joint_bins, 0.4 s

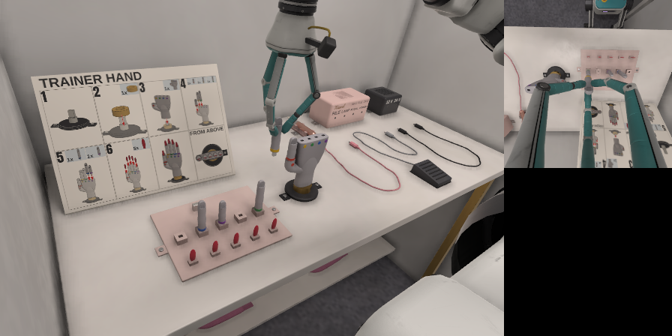R joints 121 52 -88 123 114 -98 14, 493 -177 246, 0 1 -100, 50 86 1, 11, tips 0 -11 198, 11 7 199, -11 6 199. Torso joints 255. Camera 68 182 525, 67 -48 -56, -54 -84 8

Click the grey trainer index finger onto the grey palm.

127 148 123 105 117 119 86 20 128 127 129 127 129 128 128 129 128 128
